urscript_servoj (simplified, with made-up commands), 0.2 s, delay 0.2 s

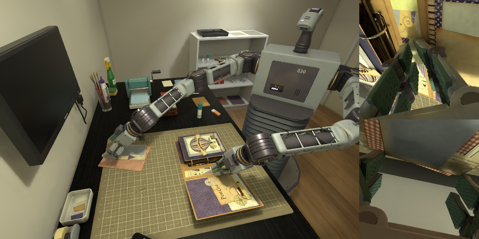R joints 81 30 -74 34 34 -66 67, 862 -553 47, 43 -59 -69, 81 58 1, 95. L joints 85 7 -85 54 108 -71 11, 683 -113 28, -6 -51 -86, 50 73 -47, 14. Torso joints 139. Camera 1170 17 626, -67 -45 -59, -56 83 0
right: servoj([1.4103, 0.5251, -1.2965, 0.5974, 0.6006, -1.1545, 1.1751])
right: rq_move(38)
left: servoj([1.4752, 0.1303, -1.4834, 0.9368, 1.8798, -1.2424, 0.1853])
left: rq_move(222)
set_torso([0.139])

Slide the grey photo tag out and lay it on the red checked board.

right: servoj([1.3978, 0.4685, -1.2921, 0.4771, 0.5922, -1.0832, 1.1651])
right: rq_move(46)
left: servoj([1.4699, 0.1296, -1.4844, 0.9399, 1.8796, -1.2362, 0.1870])
left: rq_move(223)
